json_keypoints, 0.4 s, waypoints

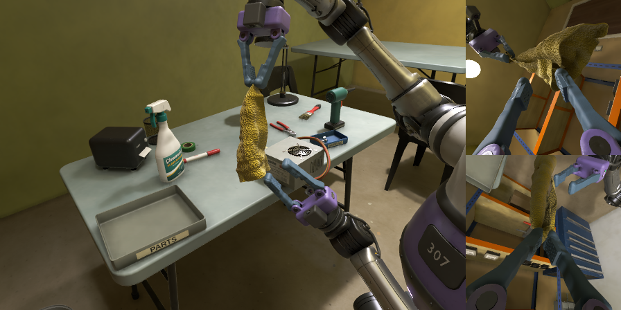R 500 -152 400, 23 39 -89, -80 60 7, 2. L 464 -115 215, 68 -24 70, 65 -24 -72, 36. Camera 582 389 548, -5 -88 -48, -99 9 -7
{"right": {"points": [473.1, -199.4, 506.6, 508.7, -158.6, 398.9, 491.5, -145.5, 400.4]}, "left": {"points": [382.5, -86.0, 131.9, 482.1, -121.9, 195.1, 445.2, -108.6, 235.6]}}

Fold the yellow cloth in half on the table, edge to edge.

{"right": {"points": [473.0, -199.4, 506.6, 507.9, -158.1, 399.1, 492.0, -146.1, 400.4]}, "left": {"points": [383.5, -86.3, 131.8, 483.1, -122.1, 195.1, 446.2, -108.8, 235.6]}}
